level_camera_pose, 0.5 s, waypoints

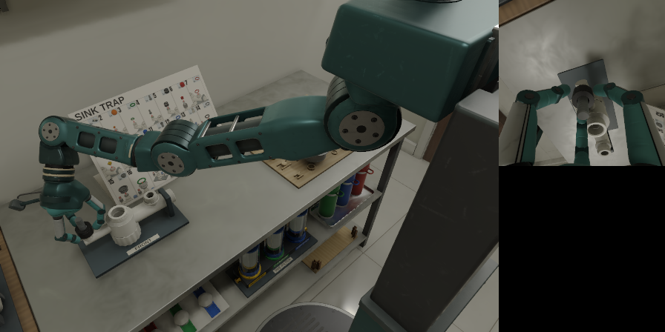R -412 662 507, 0 100 -1, 16 1 99, 43, tips 0 -30 152, 26 15 153, -26 15 153. Base. Camera 783, -1 68 73, 100 2 0
R397666377500600499516501599043t500500500i500500500m500500500 B500500500

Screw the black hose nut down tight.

R397667377500600500516501599043i499500499m501499499
